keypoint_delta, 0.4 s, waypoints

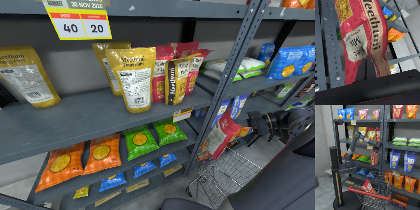R 381 408 363, -77 55 33, -40 -1 -92, 2. Base. Head 13 38. Camera 1616, 0 61 79, 100 0 0

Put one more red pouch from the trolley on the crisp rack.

R438374492527472558521473573 B500500500 E499500
